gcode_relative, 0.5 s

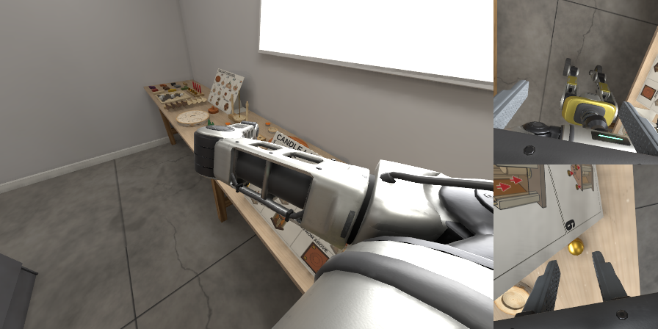R 520 -343 892, 0 0 -100, 0 100 0, 40. L 305 152 1414, 0 0 -100, 0 -100 0, 110. Base. Head -35 40. Camera 110 -49 1372, 63 -44 -64, -57 -82 0

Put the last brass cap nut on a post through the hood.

T1 G91 G1 X0.0 Y0.2 Z-40.9
